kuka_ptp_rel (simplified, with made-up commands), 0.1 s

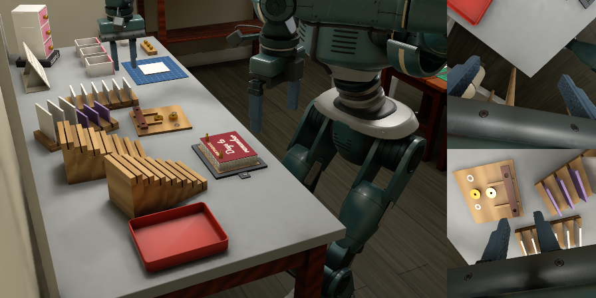R joints 122 65 -121 96 -77 87 -45, 454 -381 982, -1 -1 -100, 95 -30 0, 34. L joints 120 39 -106 104 -68 89 -16, 432 158 1041, 0 1 -100, -98 -22 -1, 110. Torso joints 355. Base. Camera 1043 765 1464, -54 -67 -51, -78 62 0

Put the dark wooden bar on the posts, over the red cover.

R: PTP_REL {A1 0.05, A2 0.04, A3 0.01, A4 0.09, A5 -0.02, A6 0.03, A7 0.06}
L: PTP_REL {A1 0.03, A2 0.06, A3 0.01, A4 0.08, A5 0.00, A6 0.00, A7 0.03}
SET_base({forward -2.1, left 9.1, turn_left -1.10})
